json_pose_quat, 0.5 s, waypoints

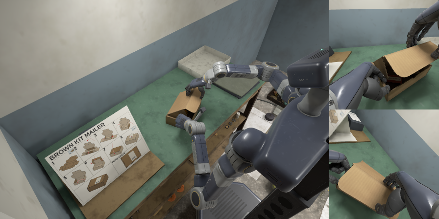R 549 -30 1005, -4 -3 -100, 88 47 -5, 65, tips 15 12 124, 21 95 126, 4 91 125, -12 91 121, -28 92 108. L 484 89 919, 21 -54 -82, -95 -30 -5, 1, tips 17 -36 124, 15 -61 125, 6 -43 75, -10 -40 66, -22 -39 59. Base. Camera -35 639 1840, 54 -40 -74, -61 -79 -1
{"right": {"position": [0.549, -0.030, 1.005], "rotation": [0.010, -0.517, -0.856, 0.021], "gripper": 0.065, "thumb": [0.015, 0.012, 0.124], "index": [0.021, 0.095, 0.126], "middle": [0.004, 0.091, 0.125], "ring": [-0.012, 0.091, 0.121], "little": [-0.028, 0.092, 0.108]}, "left": {"position": [0.484, 0.089, 0.919], "rotation": [0.160, 0.763, -0.571, 0.256], "gripper": 0.001, "thumb": [0.017, -0.036, 0.124], "index": [0.015, -0.061, 0.125], "middle": [0.006, -0.043, 0.075], "ring": [-0.010, -0.040, 0.066], "little": [-0.022, -0.039, 0.059]}, "base": [0.000, 0.000, 0.000]}

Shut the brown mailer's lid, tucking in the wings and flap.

{"right": {"position": [0.551, -0.029, 0.984], "rotation": [-0.072, -0.513, -0.847, -0.120], "gripper": 0.045, "thumb": [0.015, 0.016, 0.124], "index": [0.021, 0.091, 0.126], "middle": [0.004, 0.085, 0.125], "ring": [-0.012, 0.088, 0.121], "little": [-0.028, 0.088, 0.109]}, "left": {"position": [0.484, 0.090, 0.911], "rotation": [0.159, 0.765, -0.572, 0.249], "gripper": 0.016, "thumb": [-0.001, -0.021, 0.125], "index": [0.015, -0.062, 0.126], "little": [-0.021, -0.039, 0.059]}}
